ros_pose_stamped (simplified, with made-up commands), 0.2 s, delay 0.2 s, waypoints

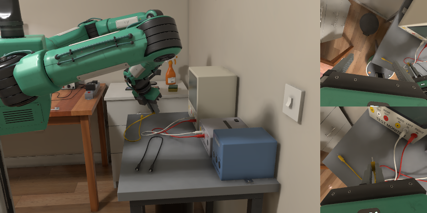R 549 13 83, 44 27 -86, 53 -85 0, 10. L 639 255 252, 0 0 -100, 0 -100 0, 110. Base. Camera 190 -1093 470, 31 90 -30, 94 -33 -2
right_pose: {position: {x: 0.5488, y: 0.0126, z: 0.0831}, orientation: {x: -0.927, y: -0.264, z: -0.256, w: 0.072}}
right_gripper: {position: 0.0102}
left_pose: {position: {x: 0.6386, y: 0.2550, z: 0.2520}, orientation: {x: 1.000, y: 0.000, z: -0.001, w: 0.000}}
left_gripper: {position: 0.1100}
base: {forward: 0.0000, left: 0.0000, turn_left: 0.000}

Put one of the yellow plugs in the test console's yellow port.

right_pose: {position: {x: 0.5758, y: -0.0607, z: 0.0831}, orientation: {x: -0.956, y: -0.125, z: -0.263, w: 0.035}}
right_gripper: {position: 0.0002}
left_pose: {position: {x: 0.6387, y: 0.2544, z: 0.2524}, orientation: {x: 1.000, y: 0.000, z: -0.001, w: 0.000}}
base: {forward: 0.0004, left: -0.0005, turn_left: 0.000}
